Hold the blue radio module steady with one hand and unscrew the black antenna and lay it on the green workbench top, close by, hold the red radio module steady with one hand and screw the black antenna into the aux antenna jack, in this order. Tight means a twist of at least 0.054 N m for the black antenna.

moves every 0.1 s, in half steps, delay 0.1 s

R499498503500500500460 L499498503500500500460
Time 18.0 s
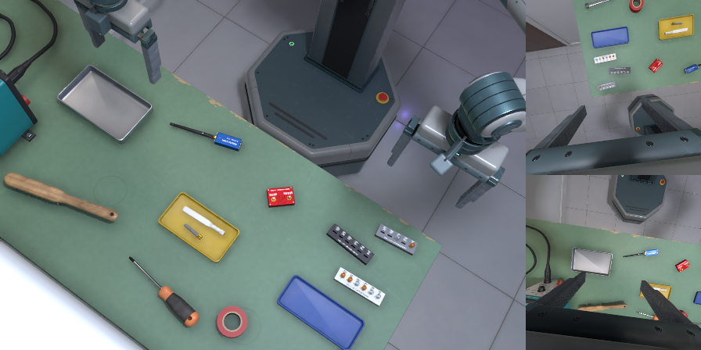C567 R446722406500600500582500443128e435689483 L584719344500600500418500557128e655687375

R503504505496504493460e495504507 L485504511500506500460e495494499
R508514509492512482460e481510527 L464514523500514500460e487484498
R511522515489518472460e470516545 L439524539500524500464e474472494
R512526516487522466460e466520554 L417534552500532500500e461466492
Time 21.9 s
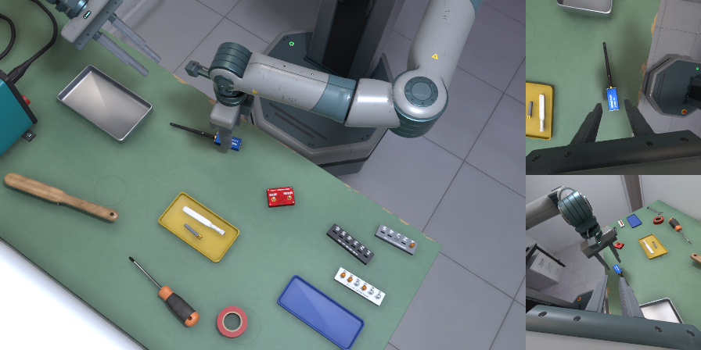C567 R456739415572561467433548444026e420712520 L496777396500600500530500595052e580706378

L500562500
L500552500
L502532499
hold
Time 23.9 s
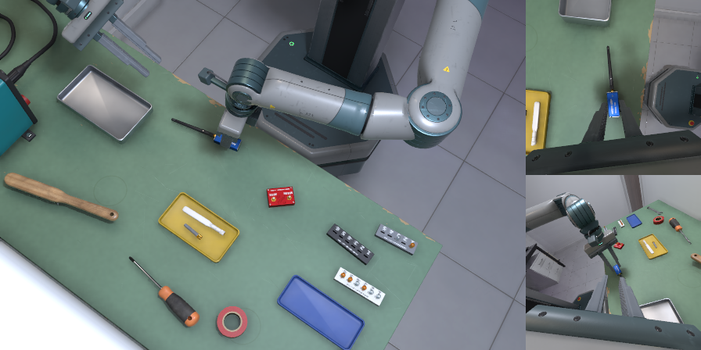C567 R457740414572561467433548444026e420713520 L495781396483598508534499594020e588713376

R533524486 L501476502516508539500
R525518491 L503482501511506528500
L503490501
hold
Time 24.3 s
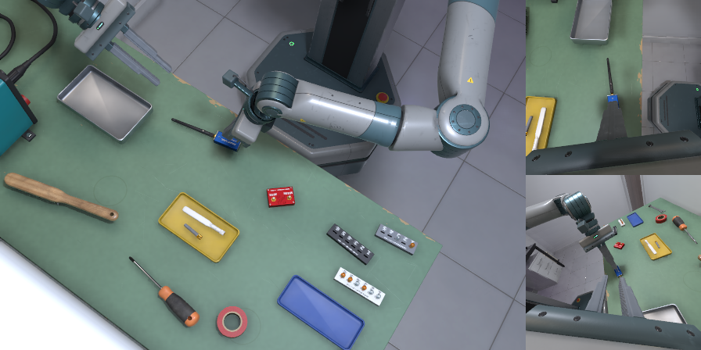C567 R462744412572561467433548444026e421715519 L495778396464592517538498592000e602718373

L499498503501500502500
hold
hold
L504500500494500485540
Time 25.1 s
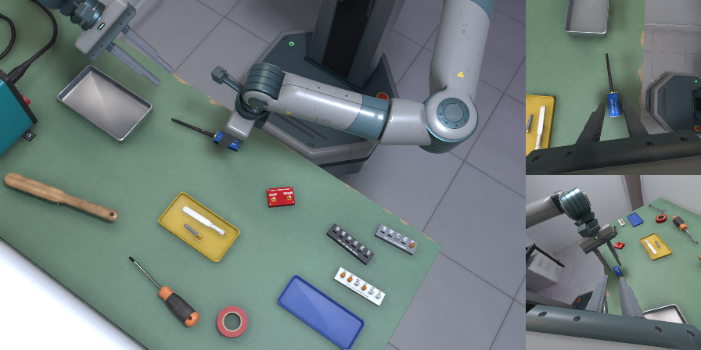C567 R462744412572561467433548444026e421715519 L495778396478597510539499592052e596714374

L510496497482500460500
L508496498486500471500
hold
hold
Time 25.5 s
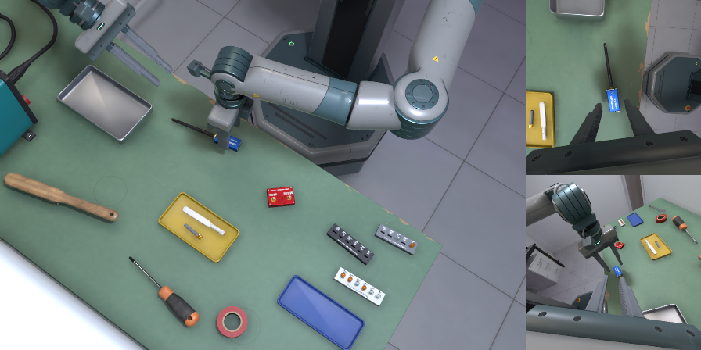C567 R461744412572561467433548444026e421715519 L496778396499600501538500592052e581707378

hold
L503522501
R503498501 L501544502
L499556503
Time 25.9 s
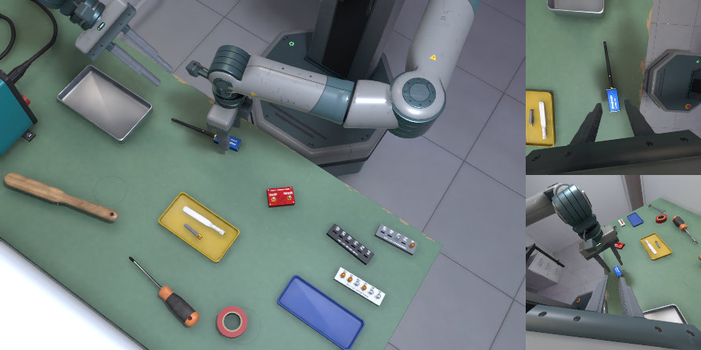C567 R462744412572561467433548444026e421715519 L496780396500600500538500592052e579707378

L499548503
L501528502
L503512501
hold
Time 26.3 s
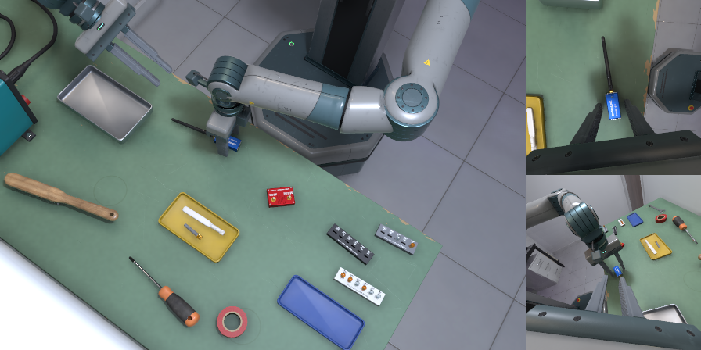C567 R461744412572561467433548444026e421715519 L495787396500600500538500592052e579712379

L503498501500500500460
L503498501500500500460
L503498501500500500460
L503498501500500500473
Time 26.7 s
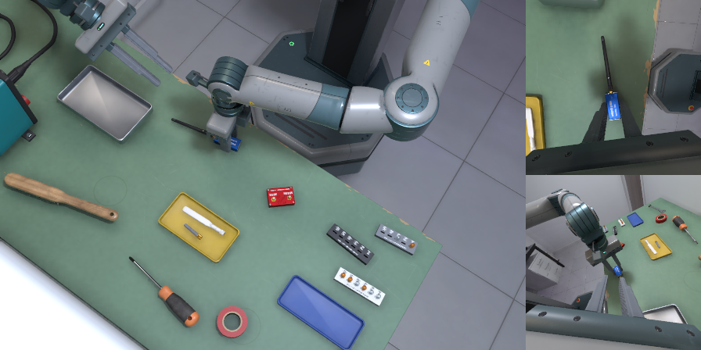C567 R461744412572561467433548444026e421715519 L495788396500600500538500592027e579713379

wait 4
L500482500502500503500e507488496
L500468500503502510500
L498462501508502518500
L496468505514502529500
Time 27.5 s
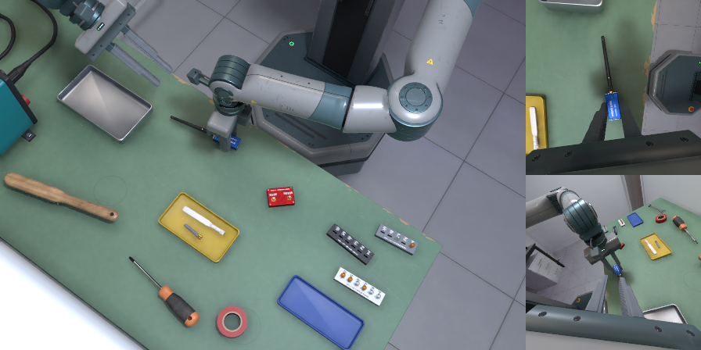C567 R461744412572561467433548444026e421715519 L495785396497600501539500592027e580711378

R508502498 L496472505515502535500
R513506495 L496474505517502538500
R519510494 L499474503517502538500
R519512494 L503476501517502538500
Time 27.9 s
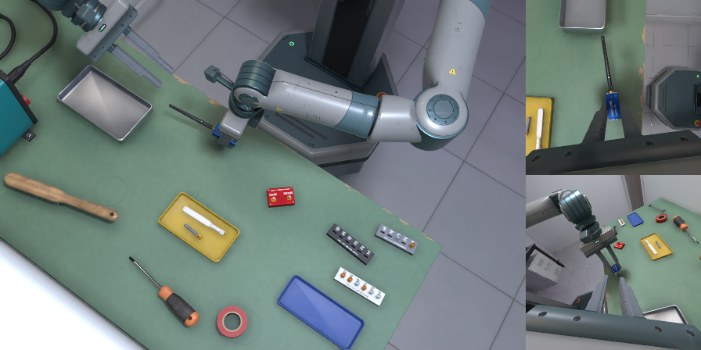C567 R463745411572561467433548444026e421716518 L494780396477597510540500592027e591713375

R519512494 L506478499517502538500
R517512493 L509480500518502540500
R518510492 L510482497518502540500
R518510495 L511484496516502537500
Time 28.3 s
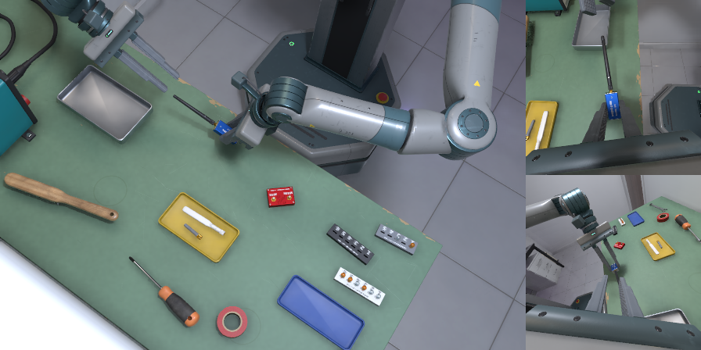C567 R465747410572561467433548444026e421717517 L495776396456587520541499591027e607720373

R514506497 L508488498510502526500
L506492499
hold
hold
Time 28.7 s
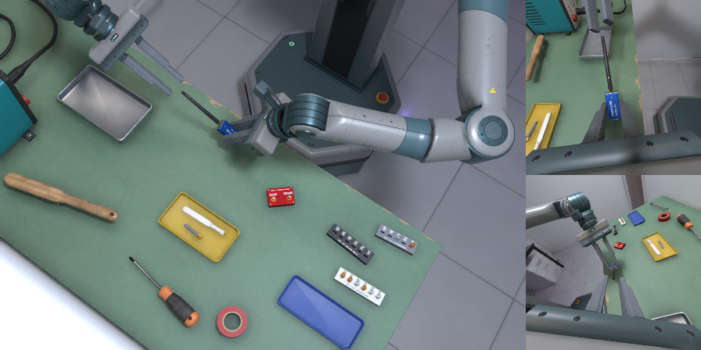C567 R467748409572561467433548444026e422718516 L496775395444579526542500591027e618726373

hold
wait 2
R501496502 L501498502
R499496503 L500498504
hold
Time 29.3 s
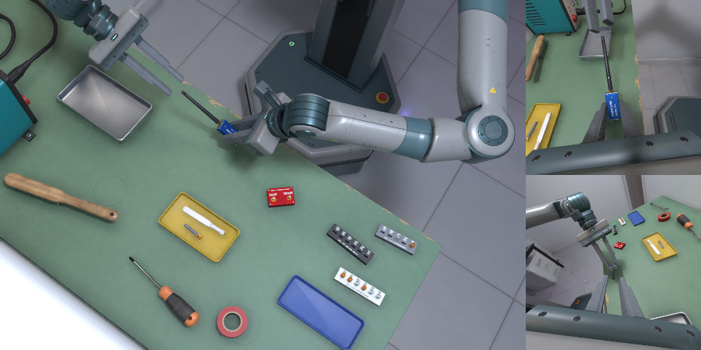C567 R467748409572561467433548444026e422718516 L496775396444579526542500591027e618726373

hold
hold
R531524489502502499500
R558548476506504499500
R574560472508506498500
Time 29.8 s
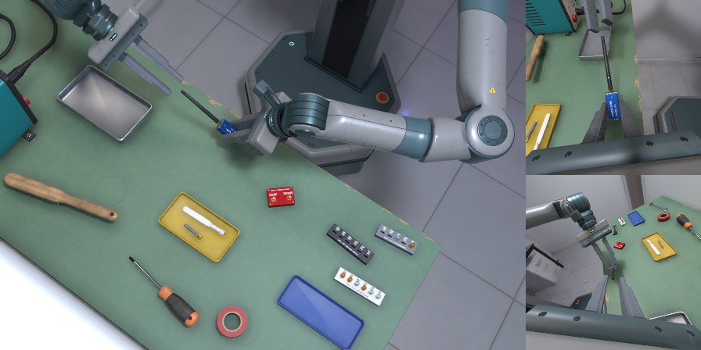C567 R468749409572561466432549445026e422718516 L496775396444579526542500591027e618726373

R567554471506506499500
R554542478503504498500
R542532485503504498500
R526518492502502499500
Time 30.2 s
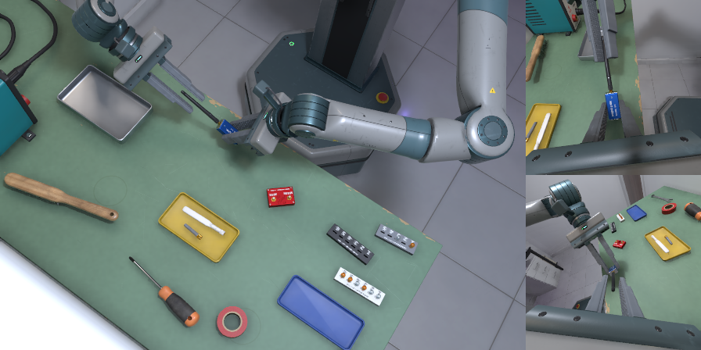C567 R479759404571562467432552449026e425724511 L496775396444579526542500591027e618726373

hold
hold
R503498501500500500474
hold
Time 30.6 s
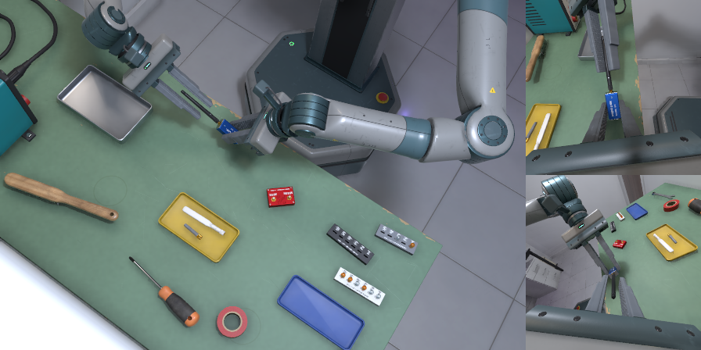C567 R482762403571562467431553450026e426725510 L496775396444579526542500591027e618726373

hold
hold
R501498502495496503500
R501498502467472514500
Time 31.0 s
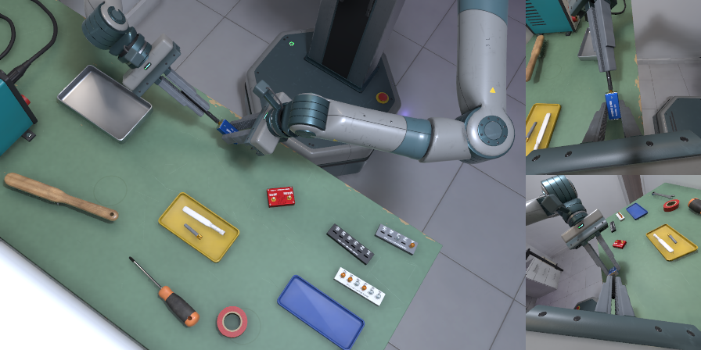C567 R482762402571562467431552450007e426725510 L496775396444579526542500591027e618726373

R502498503436446529500
R504498502414426540500e509522495
R501498502407418544500
R501498502405416543500
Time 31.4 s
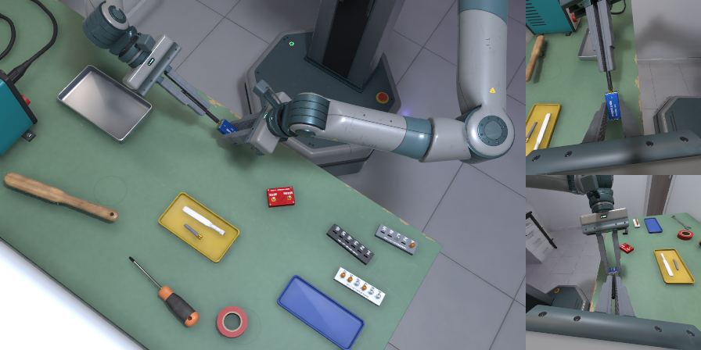C567 R482762403571562467447516417007e426728510 L496775396444579526542500591027e618726373

R501498502405416543500
R502498503405416543500
R502496503403416544500
R502498503405416543500
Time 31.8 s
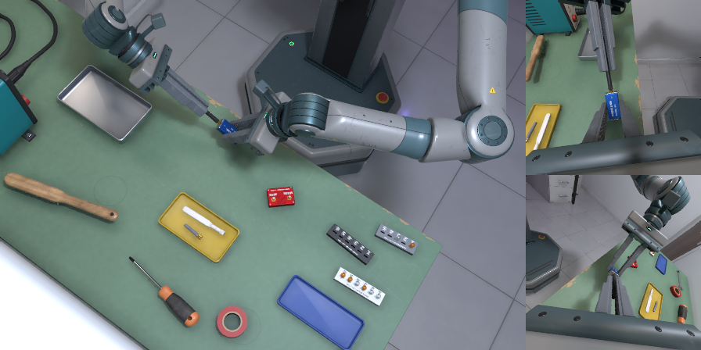C567 R482762403571562467497455411007e428732509 L496775396444579526542500591027e618726373

R501498502405416543500e511520491
R501498502406416545500 Le499496498
R501498502406416545500
R502496503406416545500
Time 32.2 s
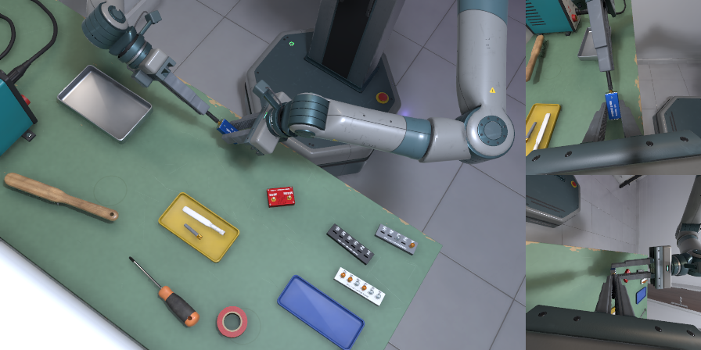C567 R482762402571562467549422460007e430736509 L496775396444579526542500591027e618726373

R502498503405416543500
R502498503404416546500
R502498503406416545500
R500498504406416545500e511512491
